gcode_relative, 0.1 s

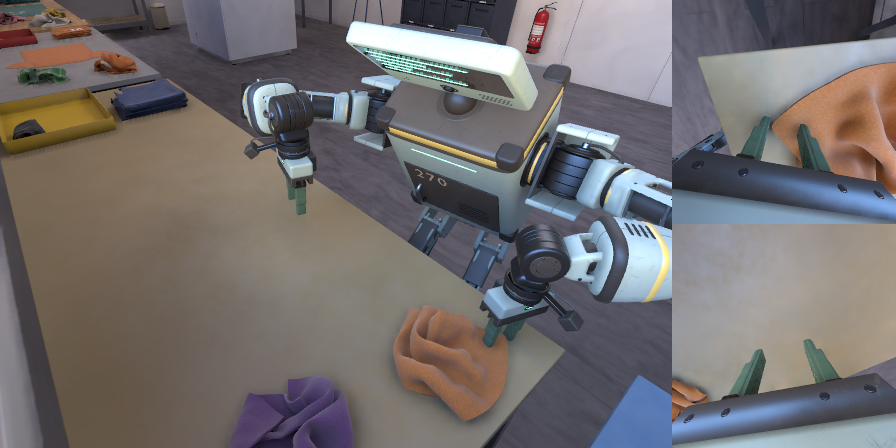R 469 -200 134, 1 0 -100, -45 -89 -1, 54. L 414 281 14, 6 -3 -100, 88 -48 6, 39. Base. Camera 952 337 626, -60 -52 -61, -66 75 0

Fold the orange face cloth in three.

T2 G91 G1 X1.0 Y-0.5 Z0.0 A0.0 B0.0 C0.0 S34.0
